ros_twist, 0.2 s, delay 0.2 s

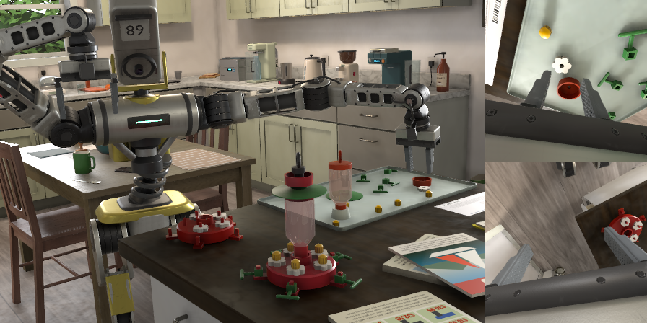R 291 -178 305, 0 0 -100, 0 100 0, 110. L 384 696 71, -10 16 -98, -87 -50 0, 46. Base. Camera 1742 -346 486, -91 34 -22, 36 93 -5

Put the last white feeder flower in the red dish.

right_twist: {linear: {x: 0.000, y: 0.000, z: 0.000}, angular: {x: 0.00, y: 0.00, z: 0.00}}
right_gripper: {position: 0.110}
left_twist: {linear: {x: 0.000, y: 0.000, z: -0.022}, angular: {x: 0.01, y: 0.03, z: -0.03}}
left_gripper: {position: 0.046}
cmd_vel: {linear: {x: 0.000, y: 0.000}, angular: {z: 0.00}}
